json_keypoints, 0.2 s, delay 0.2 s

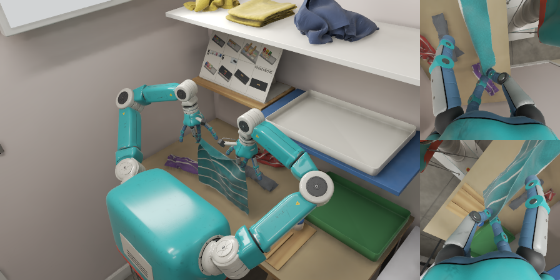R 349 -51 325, 0 21 -98, 100 0 0, 0, tips 0 -2 124, 76 0 122, 0 6 128, -83 0 119. L 348 195 325, 0 -17 -98, -82 -56 10, 0, tips 0 0 124, 76 0 122, 0 -9 125, -75 0 122. Base. Camera -340 -722 1153, 51 62 -59, 73 -68 -8
{"right": {"points": [349.3, -75.8, 442.1, 339.5, -50.9, 324.7, 359.5, -50.8, 324.8], "thumb": [0.0, -2.3, 123.9], "index": [75.7, 0.0, 122.0], "middle": [0.0, 6.0, 127.8], "ring": [-82.8, 0.0, 119.0]}, "left": {"points": [347.7, 216.0, 443.6, 339.5, 189.6, 326.4, 355.9, 200.9, 324.4], "thumb": [0.0, 0.0, 123.6], "index": [75.6, 0.0, 121.7], "middle": [0.0, -9.0, 125.4], "ring": [-75.4, 0.0, 122.1]}, "base": [0.0, 0.0, 0.000]}

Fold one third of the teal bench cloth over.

{"right": {"points": [349.4, -75.9, 441.8, 339.5, -50.9, 324.5, 359.5, -50.9, 324.5], "thumb": [0.0, 17.5, 110.2], "index": [76.1, 0.0, 121.5], "middle": [0.0, -28.2, 105.0], "ring": [-84.6, 0.0, 117.6]}, "left": {"thumb": [0.0, -18.9, 110.2], "index": [75.3, 0.0, 121.8], "middle": [0.0, 21.0, 103.6], "ring": [-75.2, 0.0, 122.2]}}
